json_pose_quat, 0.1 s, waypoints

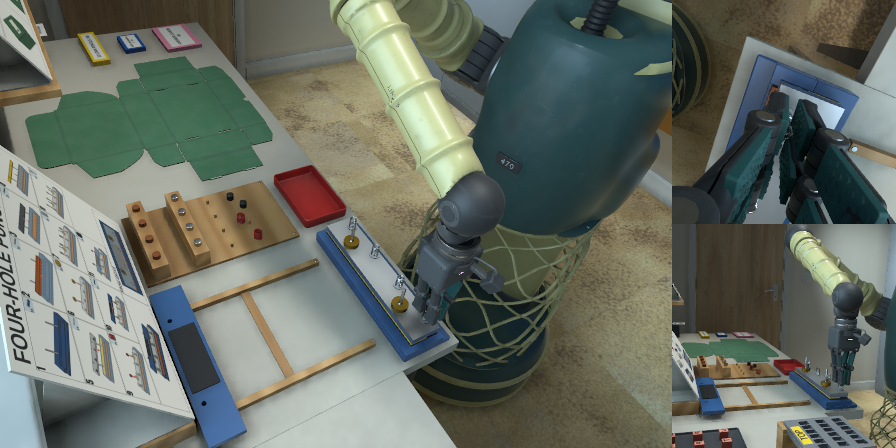R 616 110 83, 0 0 -100, 99 -17 0, 6. Base. Camera 1132 301 756, -55 -45 -70, -70 71 11
{"arm": {"position": [0.616, 0.110, 0.083], "rotation": [0.000, 0.765, 0.644, 0.000], "gripper": 0.006}, "base": [0.000, 0.000, 0.000]}

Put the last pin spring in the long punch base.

{"arm": {"position": [0.615, 0.110, 0.080], "rotation": [0.000, 0.768, 0.640, 0.000], "gripper": 0.000}}
